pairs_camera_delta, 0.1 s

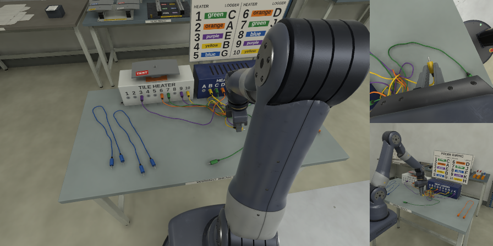R 213 15 717, 22 64 74, -8 76 -64, 13. Base. Head -9 50. Camera 648, 1 -64 -77

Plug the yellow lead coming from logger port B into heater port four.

position x=-20 y=-10 z=+4 rotation rx=+0.2 ry=-9.4 rz=-13.0 grip=-13 | base forward=+0 left=+0 turn_left=+0.0
